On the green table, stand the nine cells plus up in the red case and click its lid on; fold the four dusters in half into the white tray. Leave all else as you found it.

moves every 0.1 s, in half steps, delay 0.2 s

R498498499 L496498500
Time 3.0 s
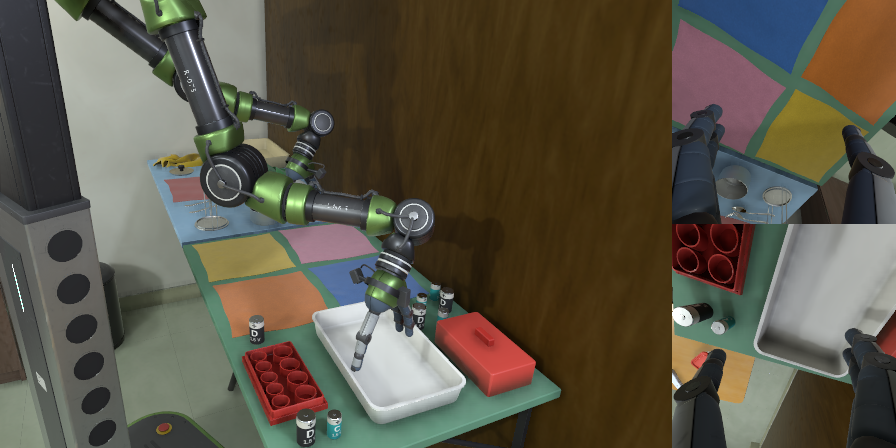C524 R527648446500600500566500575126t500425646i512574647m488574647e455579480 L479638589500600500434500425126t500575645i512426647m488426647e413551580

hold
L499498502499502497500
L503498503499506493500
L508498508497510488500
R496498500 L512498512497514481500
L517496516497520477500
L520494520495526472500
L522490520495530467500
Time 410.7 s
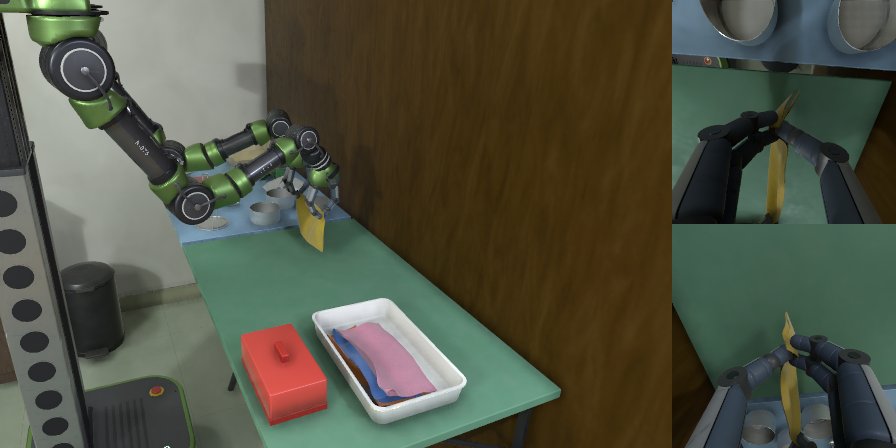C524 R498645598498600500408498460000t500501643i512515644m488512646e416615543 L479646643498600499592502540000t500499643i512485644m488489647e381614622

R557498525 L557498525
R557498525 L557498525
R557498525 L554498526
R549498522 L549498523
R540498519 L540498519
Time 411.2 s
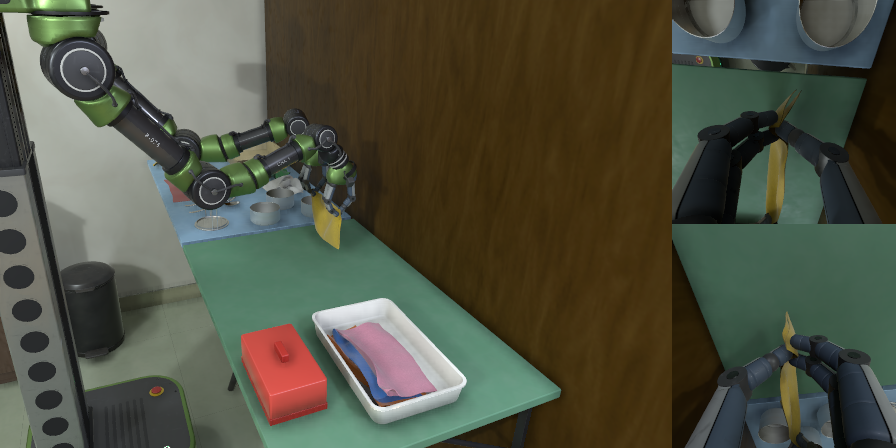C524 R509646603498600500408498460000t500501643i512515644m488512646e424608547 L490646647498600499592502540000t500499643i512485644m488489647e390608624

R529498515 L529498515
R518498510 L520496509
R509498504
hold
hold
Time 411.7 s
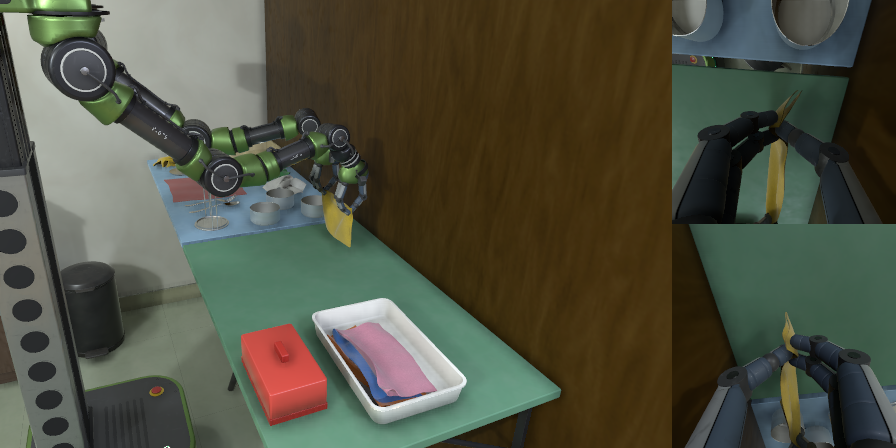C524 R517646607498600500408498460000t500501643i512515644m488512646e430601551 L498646651499600499592502540000t500499643i512485644m488489647e397600627

hold
hold
hold
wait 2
B500497500
B500491500
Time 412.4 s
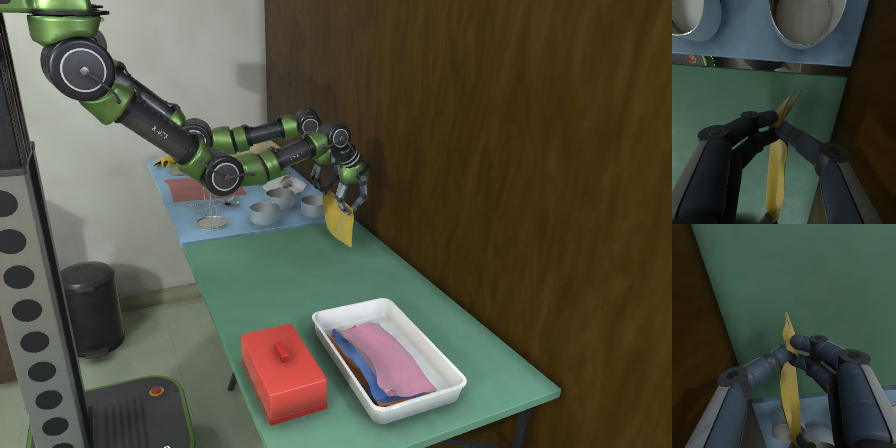C524 R517646607498600500408498460000t500501643i512515644m488512646e431601551 L498646651499600500592501540000t500499643i512485644m488489647e397600627

B500483500
B500475500
B500468500
L501498494 B500462500
B500456499
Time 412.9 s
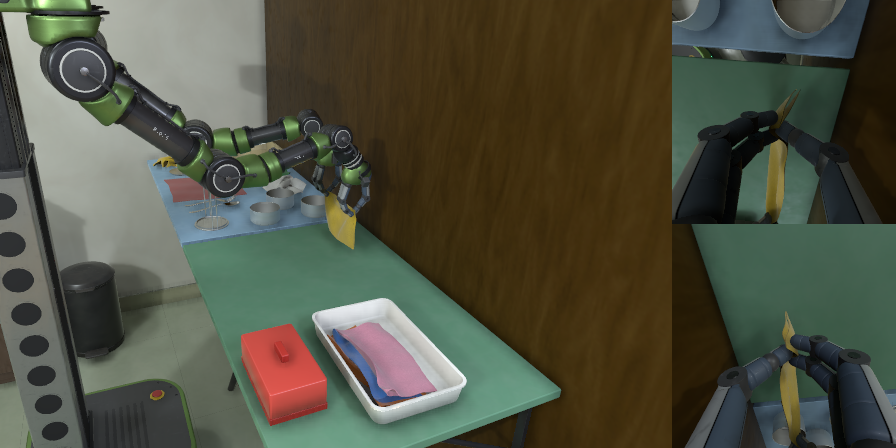C524 R520646600498600500408498460000t500501643i512515644m488512646e435601542 L501646644499600499592501540000t500499643i512485644m488489647e402600618

B500450499
B500445500
B500441500
B499437500
B499434499
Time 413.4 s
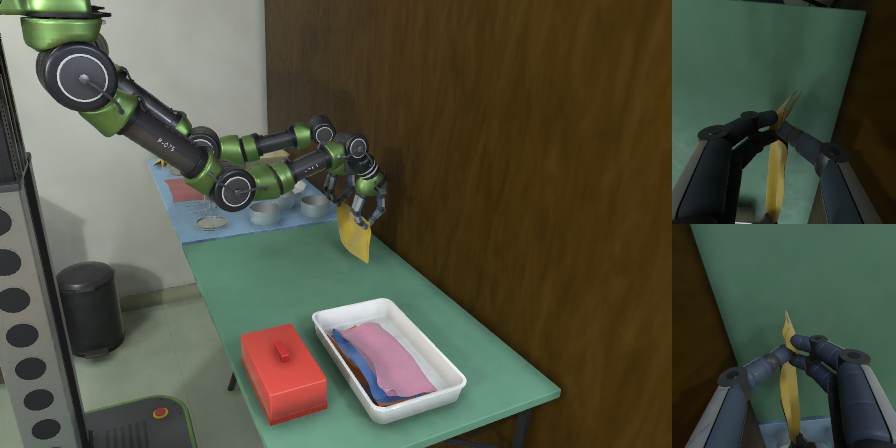C524 R529646579498600500408498461000t500501643i512515644m488512646e443601523 L510646623499600499592501540000t500499643i512485644m488489647e410600599

B500431500
B500429499
B500428500
B500428499
B500429500
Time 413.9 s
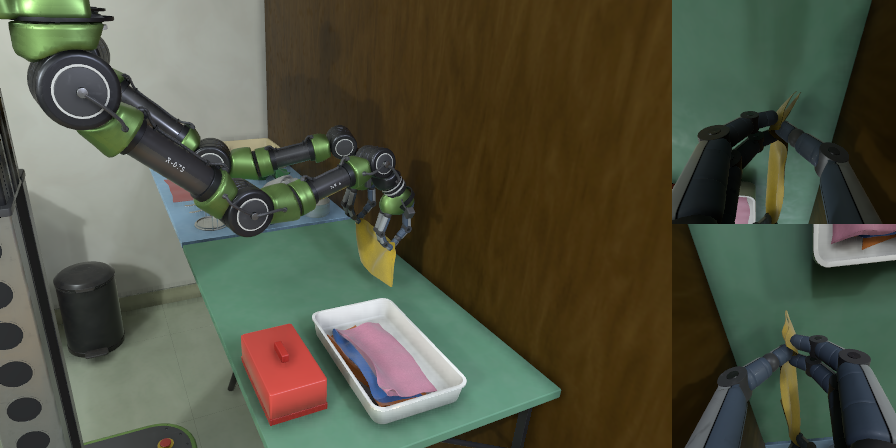C524 R545646542498600500408498461000t500501643i512515644m488512646e460601483 L526646587499600499592501540000t500499643i512485644m488489647e427600559

B500430500
B500432500
B500435499
B499439499
B499443499
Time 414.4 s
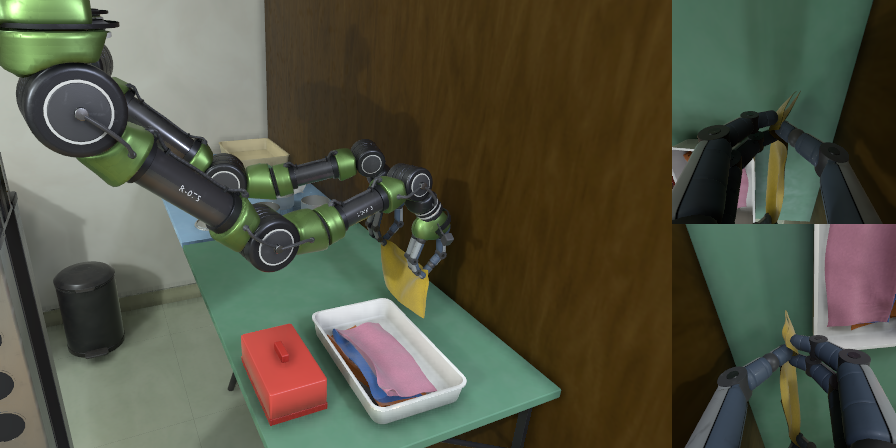C524 R560646508498600500408498461000t500501643i512515644m488512646e475601449 L541646552499600500592501540000t500499643i512485644m488489647e442600525

B500448500
B500454500
R497498503498498499500 B500460500
B500466500
B500472500
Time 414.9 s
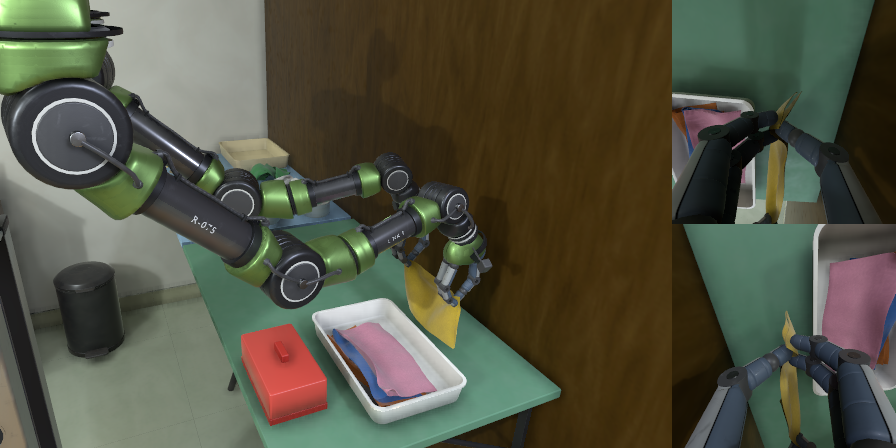C524 R572646481498600500408498461000t500501643i512515644m488512646e485601425 L553646526499600500592501539000t500499643i512485644m488489647e453600501

B500480500
B500487500
hold
hold
R497498503
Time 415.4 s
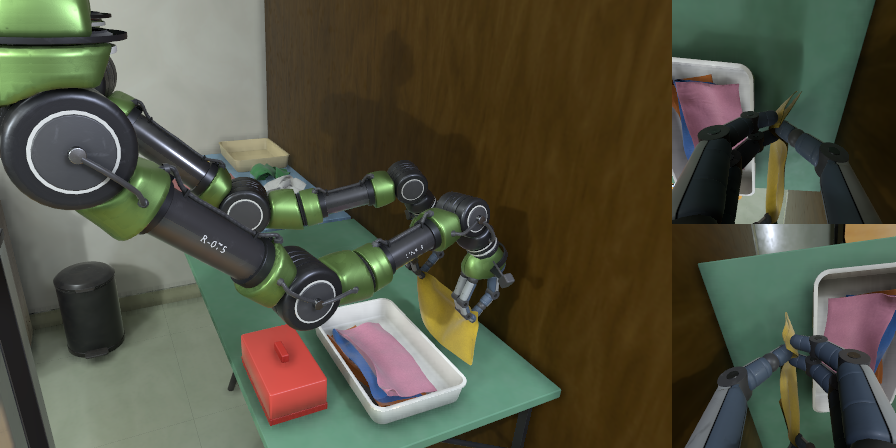C524 R576646471498600500408498460000t500501643i512515644m488512646e489601416 L557646515499600500592501539000t500499643i512485644m488489647e456600492

hold
hold
hold
hold
hold
